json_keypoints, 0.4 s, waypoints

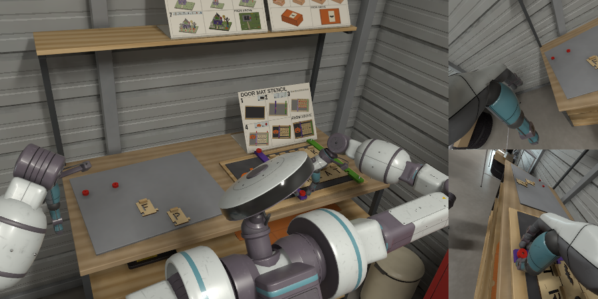R 530 -459 48, 0 0 -100, 45 89 0, 31, tips 21 33 153, 30 81 154, 6 88 155. L 455 476 303, 0 1 -100, -97 -26 0, 119, tips 21 14 152, 30 -130 154, 6 -130 154. Base. Camera -449 439 1021, 75 -40 -53, -44 -90 6
{"right": {"points": [529.4, -458.8, 168.1, 518.6, -481.8, 48.1, 541.3, -436.2, 48.1], "thumb": [20.6, 33.1, 152.9], "index": [29.7, 80.9, 154.4], "middle": [6.1, 87.9, 155.1]}, "left": {"points": [455.1, 475.3, 423.2, 387.9, 458.4, 303.1, 522.2, 494.2, 303.3], "thumb": [21.4, 13.5, 151.9], "index": [29.9, -129.6, 153.6], "middle": [5.8, -130.1, 154.5]}, "base": [0.0, 0.0, 0.000]}

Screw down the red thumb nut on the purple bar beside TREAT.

{"right": {"points": [529.3, -459.5, 168.4, 522.8, -473.6, 48.4, 536.7, -446.2, 48.4], "thumb": [23.3, 50.1, 148.8], "index": [29.8, 71.2, 151.7], "middle": [6.2, 80.6, 152.6]}, "left": {"points": [455.1, 475.0, 423.3, 387.8, 458.1, 303.1, 522.2, 493.9, 303.4]}, "base": [0.1, -0.1, 0.000]}
